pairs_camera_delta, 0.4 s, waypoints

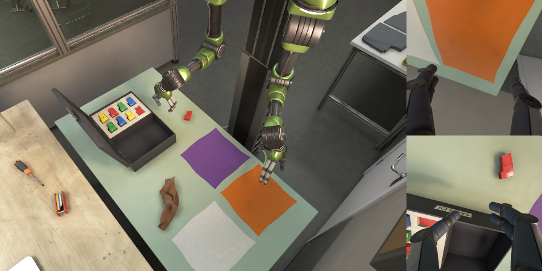R -203 -156 1425, -4 55 83, 90 39 -21, 52, tips 0 -35 145, 12 34 146, -12 34 147. L 318 175 1222, -4 88 47, 72 -30 62, 126, tips 0 75 145, 12 -74 147, -12 -74 147. Base. Camera 2084, 3 -55 -83

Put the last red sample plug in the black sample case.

R: position x=+91 y=-3 z=+31 rotation rx=-0.1 ry=-5.2 rz=-8.8 grip=-1 thumb thumb_x=+0 thumb_y=+0 thumb_z=+0 index index_x=+0 index_y=+0 index_z=+0 middle middle_x=+0 middle_y=+0 middle_z=+0 | L: position x=+0 y=+0 z=+0 | base forward=+0 left=+0 turn_left=+0.0
